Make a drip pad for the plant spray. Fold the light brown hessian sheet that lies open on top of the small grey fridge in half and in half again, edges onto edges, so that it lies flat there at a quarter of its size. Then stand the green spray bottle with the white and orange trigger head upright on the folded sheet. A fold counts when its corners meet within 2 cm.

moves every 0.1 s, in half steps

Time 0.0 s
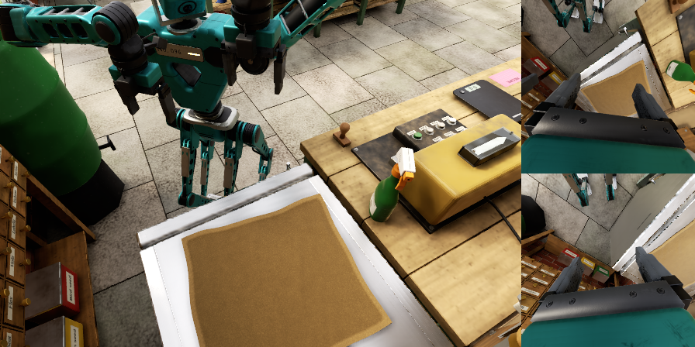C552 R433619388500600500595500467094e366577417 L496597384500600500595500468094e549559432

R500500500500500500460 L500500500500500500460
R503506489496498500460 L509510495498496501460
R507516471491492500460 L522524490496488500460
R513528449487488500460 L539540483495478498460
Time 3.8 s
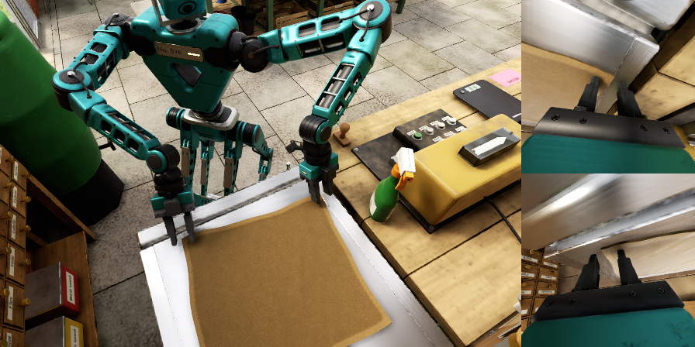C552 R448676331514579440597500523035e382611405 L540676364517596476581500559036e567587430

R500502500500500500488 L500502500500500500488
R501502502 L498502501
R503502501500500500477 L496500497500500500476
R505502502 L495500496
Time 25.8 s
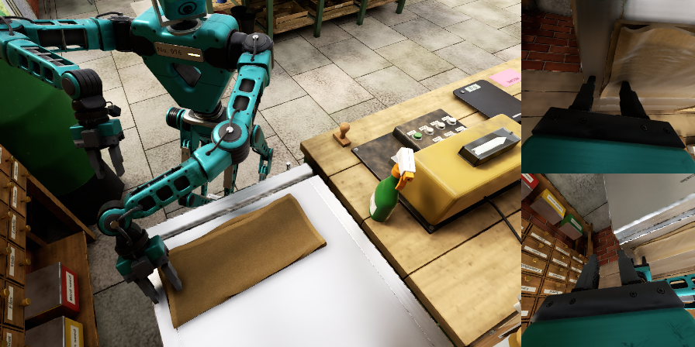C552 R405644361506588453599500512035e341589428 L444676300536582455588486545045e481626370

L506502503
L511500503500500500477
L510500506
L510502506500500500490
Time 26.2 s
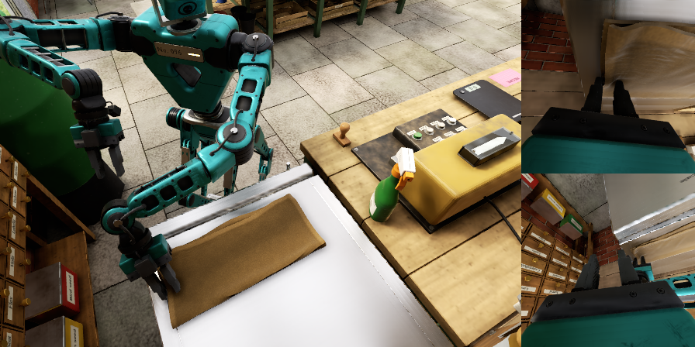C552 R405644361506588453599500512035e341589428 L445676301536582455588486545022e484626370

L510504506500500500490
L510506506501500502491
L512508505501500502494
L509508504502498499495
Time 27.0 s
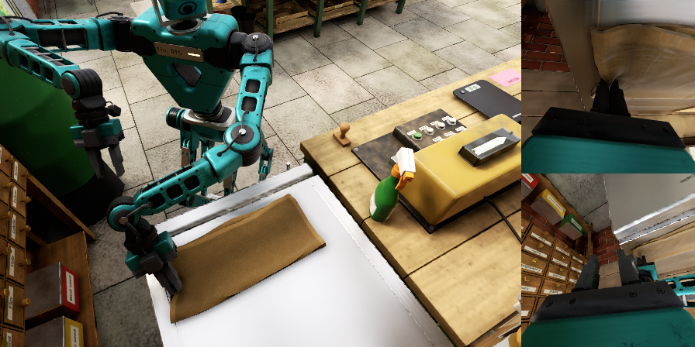C552 R405644361506588453599500512035e341589428 L448676302536582455588486545007e488627369

L527466512
L540440519499500503500
L547424524498500505500
L553420526498500505500e575464500
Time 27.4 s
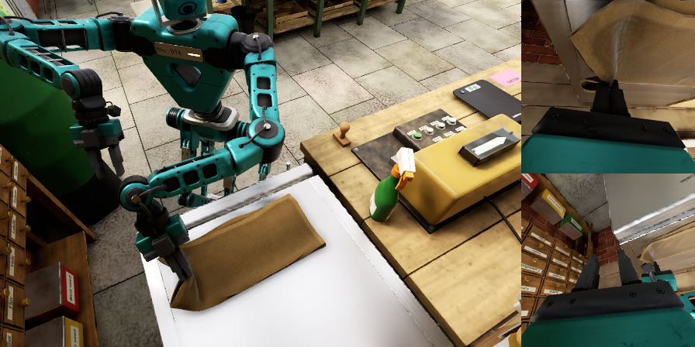C552 R405644361506588453599500512035e341589428 L457662307533582454589489545007e501623368

L556422527497498504500
L559426529497498504500
L561430533498500505500
L566434533498500505500
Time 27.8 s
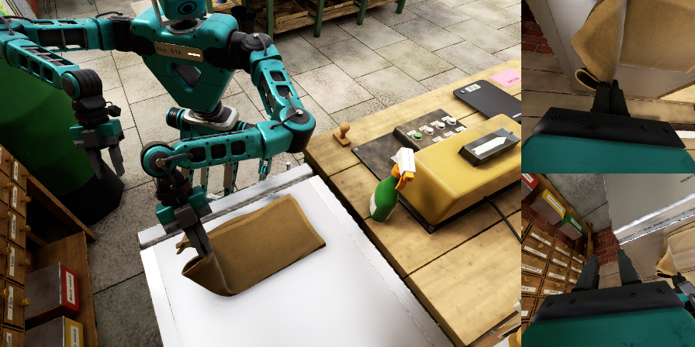C552 R405644361506588453599500512035e341588428 L470646314530583452589494546007e517617371

L568440533498500505500
L572446536498500508500
L577458540498498508500
L582482542497498506500e586492549
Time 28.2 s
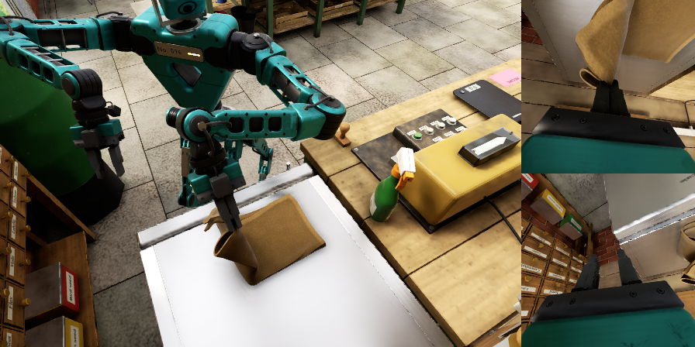C552 R405644361506588453599500512035e341588428 L487636322526583450589500546007e534614377

L585504543497500506500
L582526542497500506500
L576542538497500506500
L570554537498500508500
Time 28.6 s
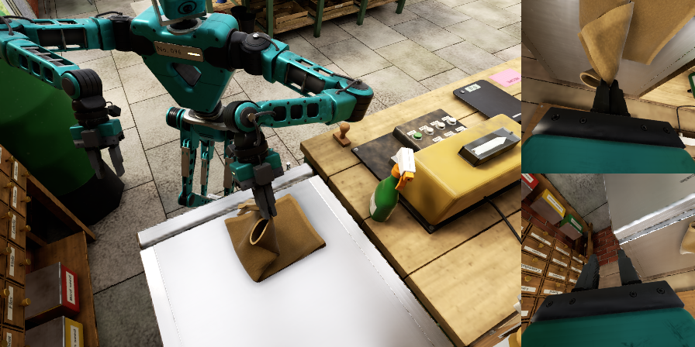C552 R405644361506588453599500512035e341588428 L504643331521583448589506546007e553615393

L568560536496500509500
L564564534495500512500
L557566530495500512500
L547556524496500509500
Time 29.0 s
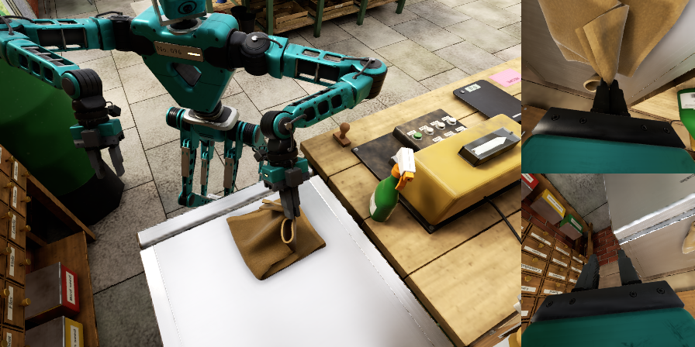C552 R405644361506588453599500512035e341588428 L518657338515582445588514545006e566613413

L536540519497500506500
L519520510
hold
L500502500501500502500
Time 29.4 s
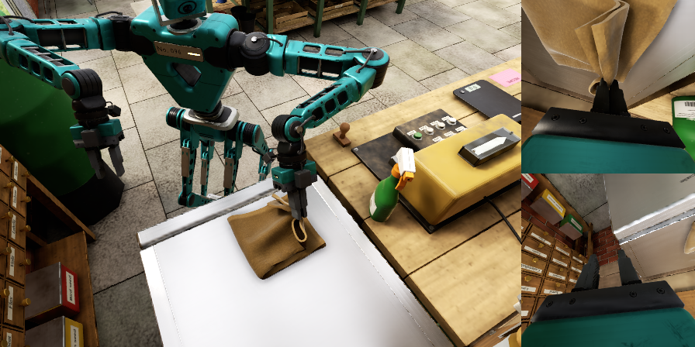C552 R405644361506588453599500512035e341588428 L521661340513582444588517545006e569611420

L500500500
hold
hold
hold
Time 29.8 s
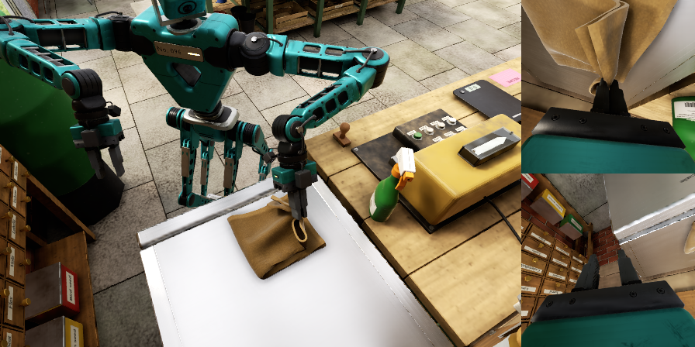C552 R405644361506588453599500512035e341588428 L521661340513582444588517545006e569611420

hold
hold
hold
L504510503496498505500
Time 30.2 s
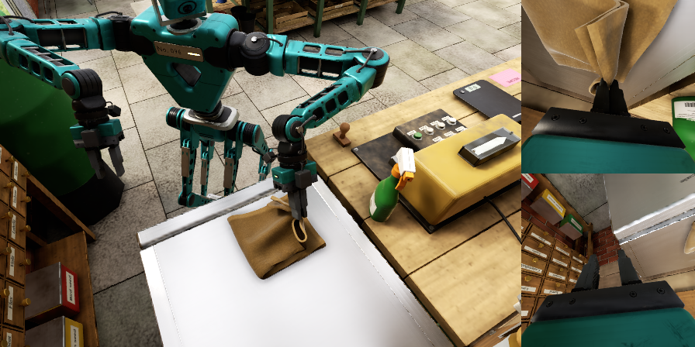C552 R405644361506588453599500512035e341588428 L521661340512582444587518545006e569611420

L507522505492498511500
L512532509491500516500
L516536512489500522500
L514532513490500519500
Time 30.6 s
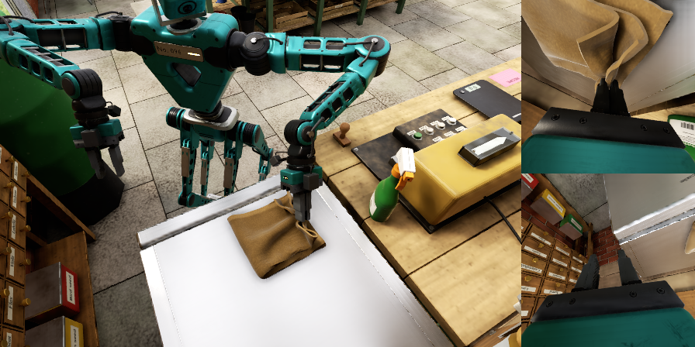C552 R405644361506588453599500512035e341588428 L524668342502578438584532544006e571608428

L510522510493500513524
L505512504497500506500
L503504501499500503500
hold
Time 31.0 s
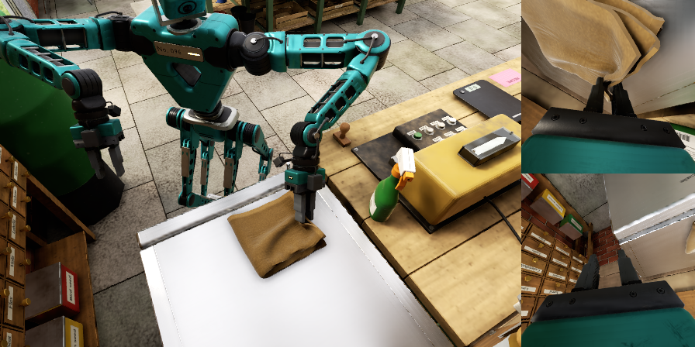C552 R405644361506588453599500512035e341588428 L525670343499577436582537543024e571606432

hold
hold
L501498502
L510494506
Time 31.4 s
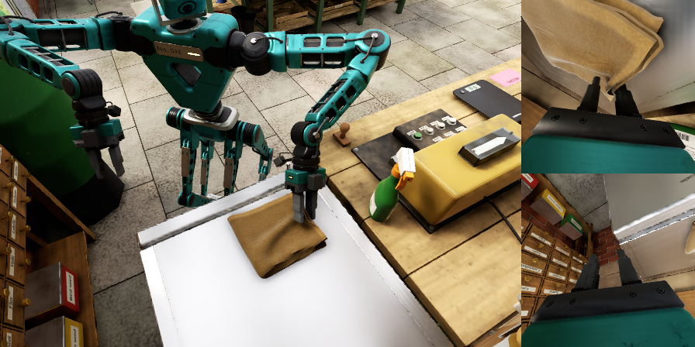C552 R405644361506588453599500512035e341588428 L526670343499577436582537543030e572606432

L520488512500500500520e504494528
L529478520506502499500e502490538
L530466527514502497500
L520460528524504494500
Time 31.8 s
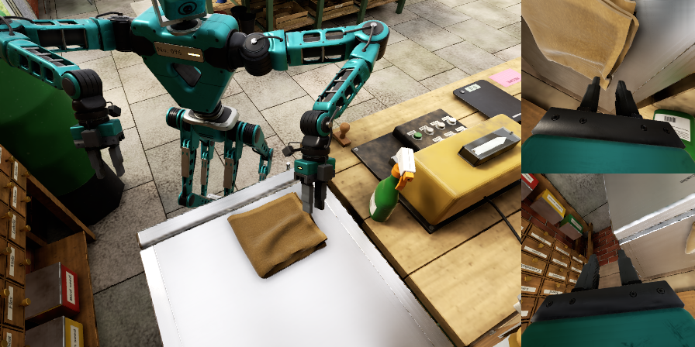C552 R405644361506588453599500512035e341589428 L532664348500581442583532545030e572603439

L507458526528504494500
L502458524531504494500
L499458523531506494500
L499458523531506494500
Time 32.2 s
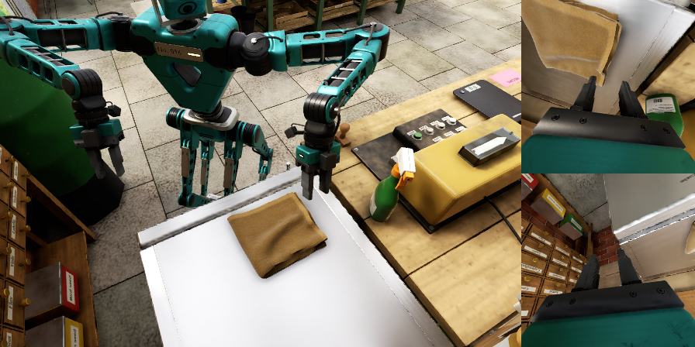C552 R405644361506588453599500512035e341588428 L532655354501593462586518547047e572603437

L500458525528504494500
L500466521524504494500
L501474515519504497500
L502486508511502499500
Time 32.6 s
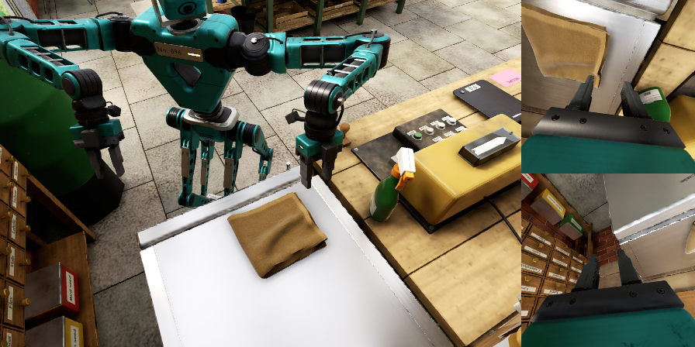C552 R405644361506588453599500512035e341588428 L532648358503597478588508546050e571605430

hold
hold
hold
L495516487504500500462
L491530475509500500500
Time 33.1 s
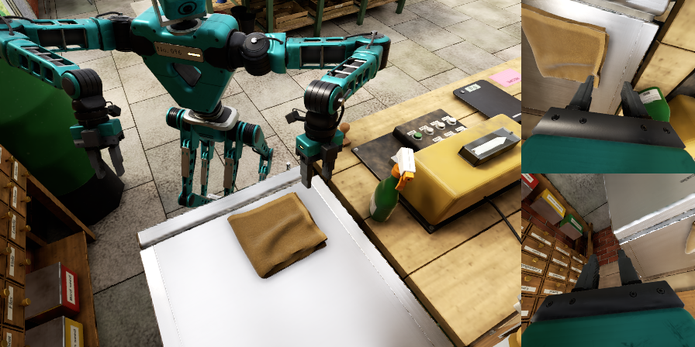C552 R405644361506588453599500512035e341588428 L532649357504598480588506546048e571606428

L487544464512500500500
L485552456514500501500
L484558454514502501500
L484558458513502500500
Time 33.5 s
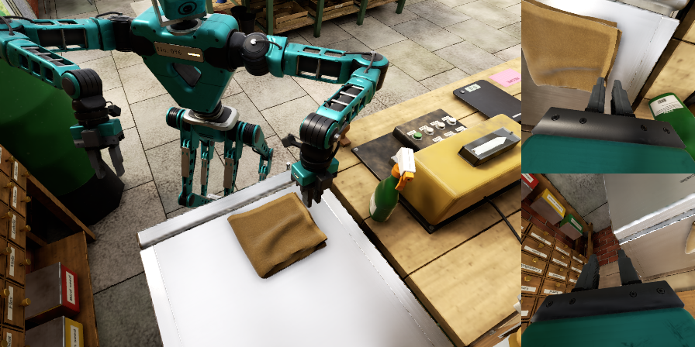C552 R405644361506588453599500512035e341588428 L529660348503599490589502546012e567612415

L491552471509500500500
L496548484504500500500
L499544494
L498540496500500500500
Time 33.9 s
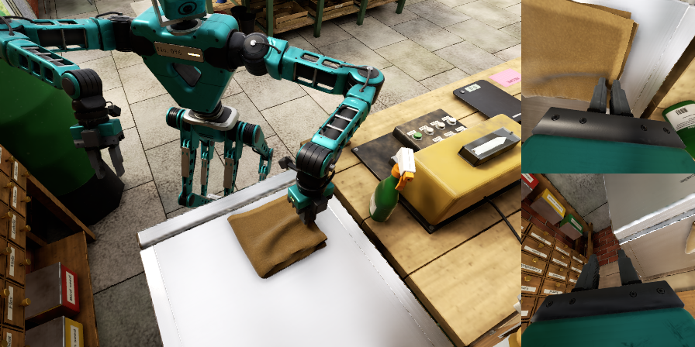C552 R405644361506588453599500512035e341588428 L527671343503600495589500546012e564617409

L499532498
L500522500
L501512502
L500502500
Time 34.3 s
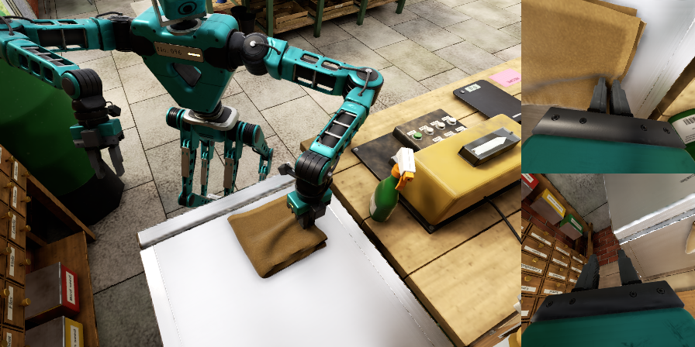C552 R405644361506588453599500512035e341588428 L527676343503600495589500546012e564618409

L500486500
L497472504
L491462521
L484462541
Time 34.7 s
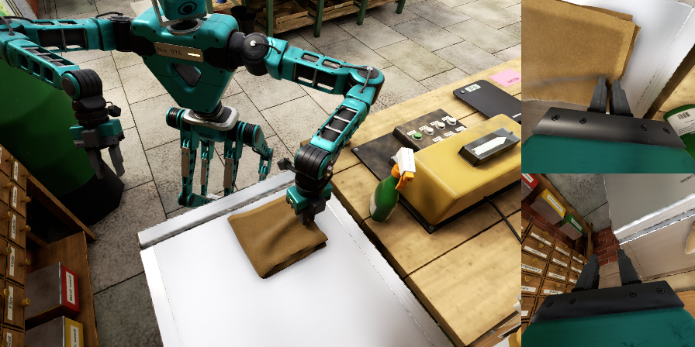C552 R405644361506588453599500512035e341589428 L526671345503600495589500546012e565616410

L476476561
L470492571
L472508565
L477520554
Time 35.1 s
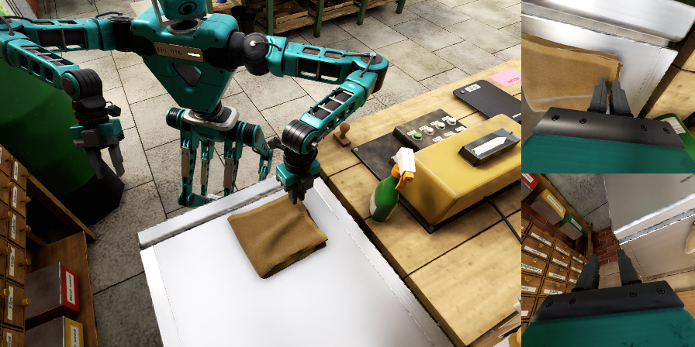C552 R405644361506588453599500512035e341589428 L521668359503600495589500546012e568612417

L486530533
L495534512
L499530503
L500522500
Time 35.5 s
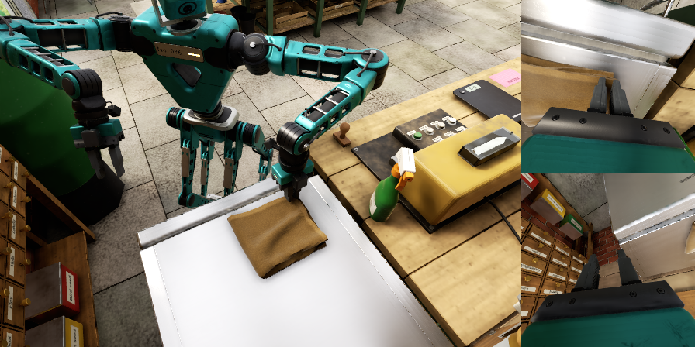C552 R405644361506588453599500512035e341588428 L519675363503600495589500546012e568611418

L500512500
L500502500
L500482500
L502460499500500500538
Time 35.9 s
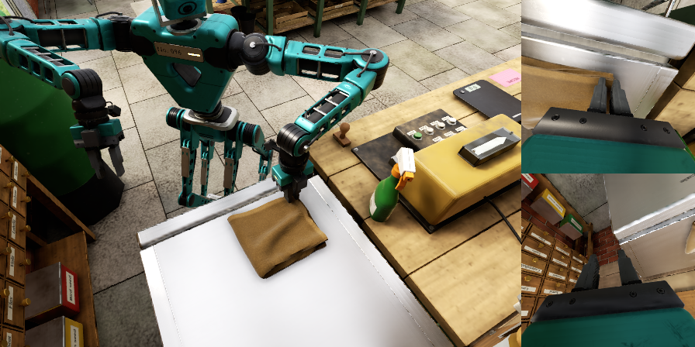C552 R405644361506588453599500512035e341588428 L519674363503600495589500546012e568611418

L514434492496500500500
L528416485493500499500
L540410481489500497500
L546414475486500496500
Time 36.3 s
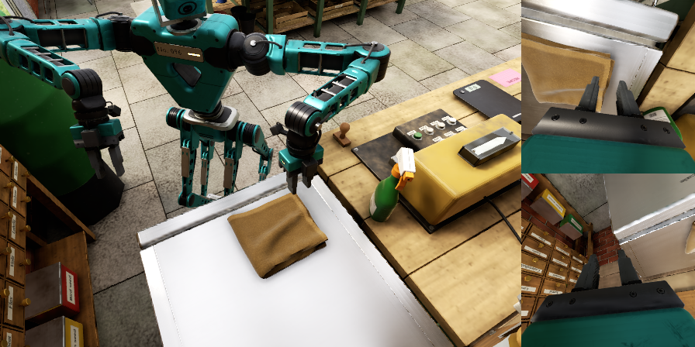C552 R405644361506588453599500512035e341589428 L524657361504599490589501546038e570608422

L540428478487500498500e506500515
L531448485492500498500e502504508
L516472491
L505492497
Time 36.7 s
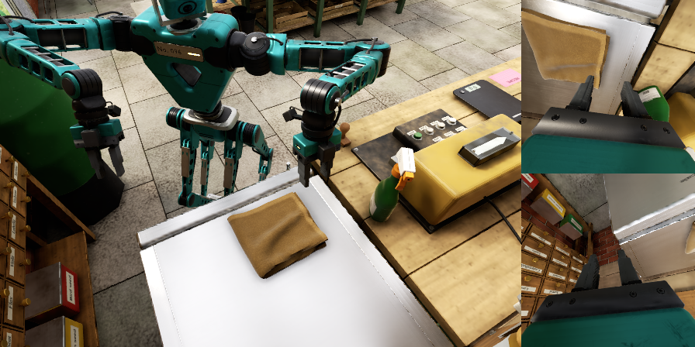C552 R405644361506588453599500512035e341588428 L531645357505598483589503546050e570607425

hold
L500500500498498501500
hold
L500502500500500500500
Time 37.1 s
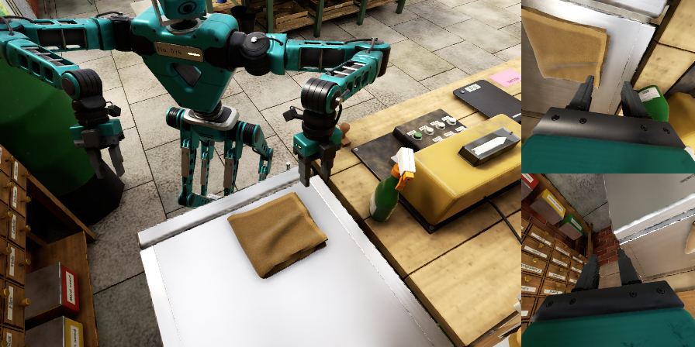C552 R405644361506588453599500512035e341588428 L531645357505598483588504547050e570607425

L502500499500502500500
L506486499497508499500
L511470496492516498500
L518454495489524497500
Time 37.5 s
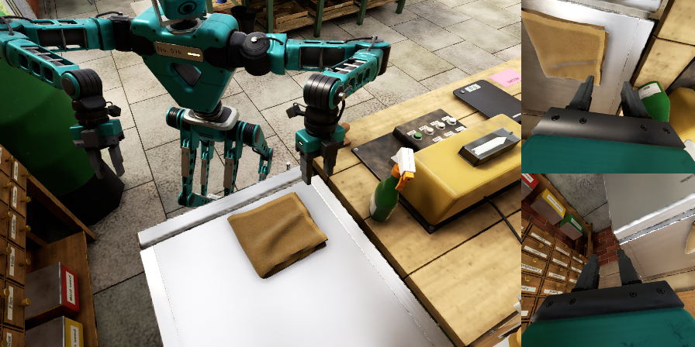C552 R405644361506588453599500512035e341588428 L532642357505598480591504541050e571607426

L522444495487528498500
L524440494486530499500
L526440493485532497500
L527440492485532497500
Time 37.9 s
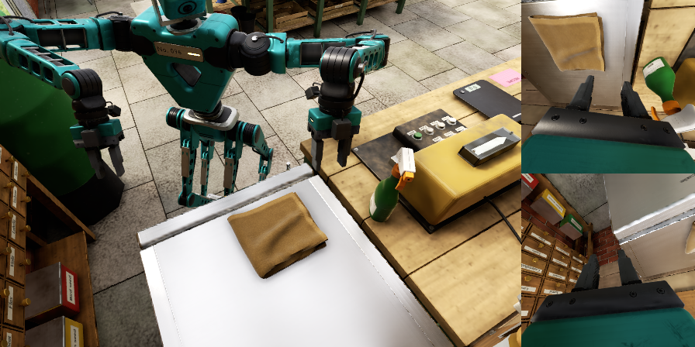C552 R405644361506588453599500512035e341588428 L537629355501595469598505518050e571606431

L532444492486532496500
L544448492486532496500
L556452490485532497500
L573462488487530498500
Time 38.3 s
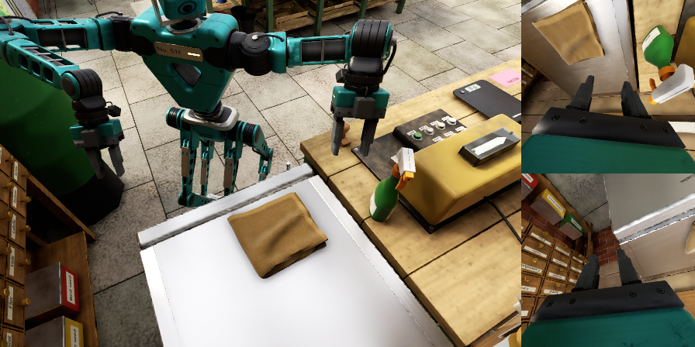C552 R405644361506588453599500512035e341588428 L547617353494591459600504493050e572605435

L586472487487528498500e502506512
L593486486489522497500
L594496488492518498500
L581500490494514497500
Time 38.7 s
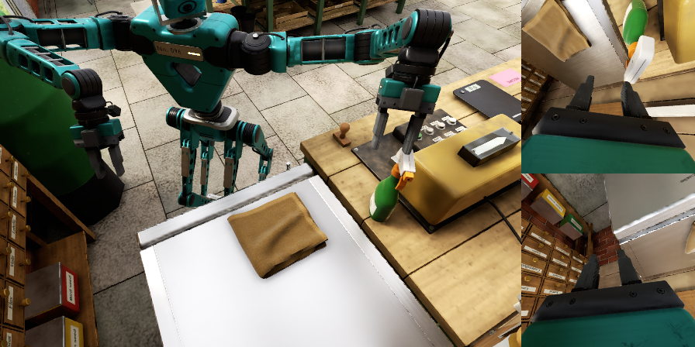C552 R405644361506588453599500512035e341588428 L567614351487588454597502475050e572606437

L560500493495510498500
L529500495
L508500498499502498500
hold
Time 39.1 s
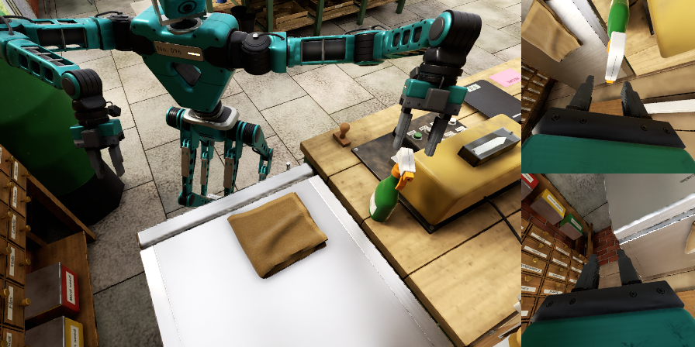C552 R405644361506588453599500512035e341588427 L575614350485587452596500470050e572606436

hold
L505520504500492500500
L511540508500488500500
L509556509500490500500
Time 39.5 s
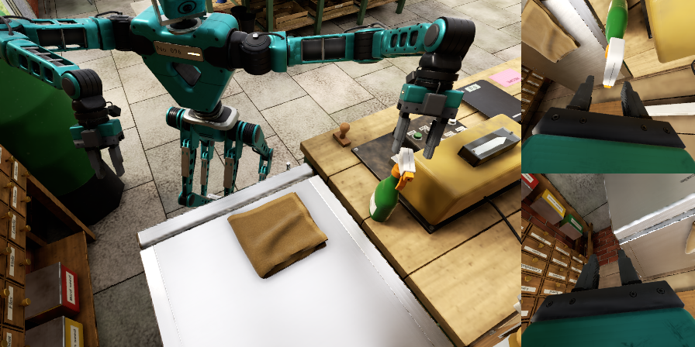C552 R405644361506588453599500512035e341588427 L576618350488587452597500475050e572606440

L506562506500492500500
L504554503
L501538502
L500520500
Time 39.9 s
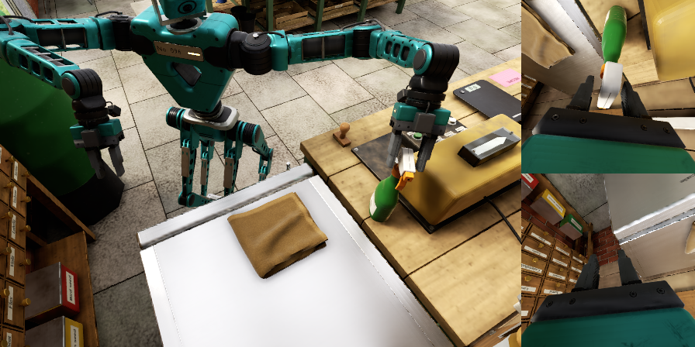C552 R405644361506588453599500512035e341588427 L577629351489587451598500478050e572607447

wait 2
L500500500500500500460
L500500500500500500460
L500500500500500500460
hold
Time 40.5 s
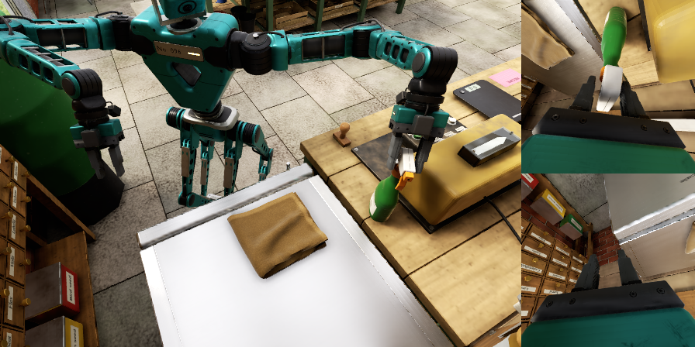C552 R405644361506588453599500512035e341588427 L577630351489587451598500478041e572607447

L500500500500500500460
hold
hold
hold
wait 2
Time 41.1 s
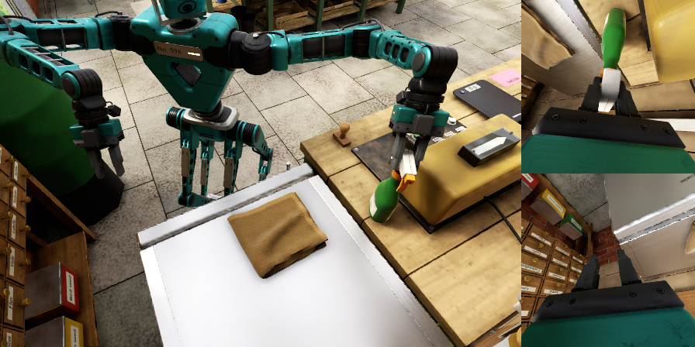C552 R405644361506588453599500512035e341588427 L577630351489587451598500478028e572607447

L496480497
L489458497
L476434493
L459422492
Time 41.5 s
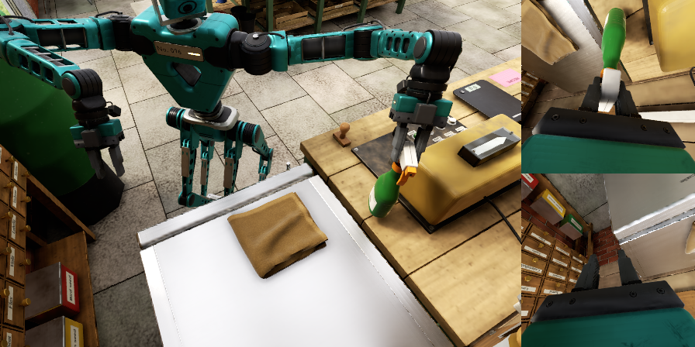C552 R405644361506588453599500512035e341588427 L573620350489587452598500478028e572606443

L433440486497502499500e499504460
L408468482
L397486479
L394494480
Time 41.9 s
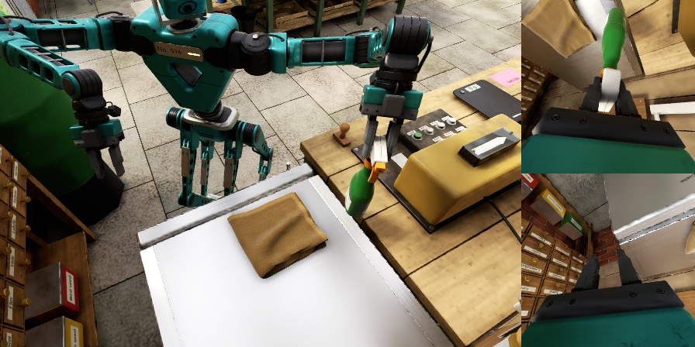C552 R405644361506588453599500512035e341588428 L553614346489587451597499478028e572606434

L394498480
L395498478
L395496478
L395498480
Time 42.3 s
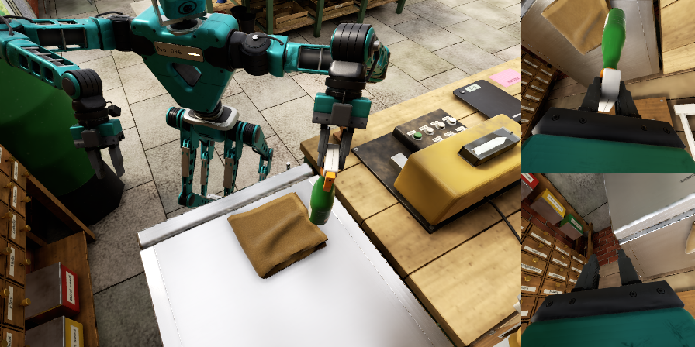C552 R405644361506588453599500512035e341588428 L530614341490587452597499477028e569609421

L398504480
L408510482
L426526486
L450542491
